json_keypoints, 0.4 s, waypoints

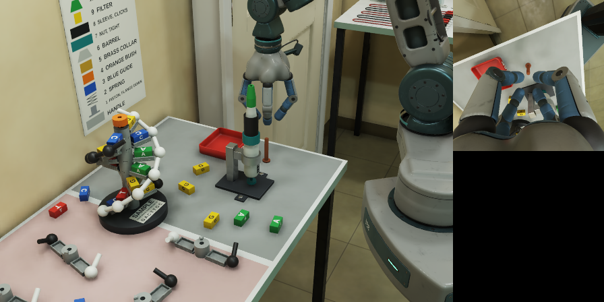R 271 -390 132, 0 1 -100, 27 96 1, 30, tips 0 -25 157, 25 0 158, 0 24 158, -24 0 157. Base. Camera 563 723 727, -14 -84 -52, -98 19 -3
{"arm": {"points": [271.0, -391.3, 252.5, 263.9, -414.1, 132.3, 277.3, -366.1, 132.7], "thumb": [0.0, -24.5, 157.3], "index": [24.8, 0.0, 157.6], "middle": [0.0, 24.4, 157.5], "ring": [-24.2, 0.0, 157.2]}, "base": [0.0, 0.0, 0.000]}

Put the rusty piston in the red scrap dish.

{"arm": {"points": [272.0, -388.6, 170.6, 266.3, -412.7, 50.6, 277.6, -364.1, 50.7], "thumb": [0.0, -24.6, 157.3], "middle": [0.0, 24.3, 157.6], "ring": [-25.0, 0.0, 157.2]}}
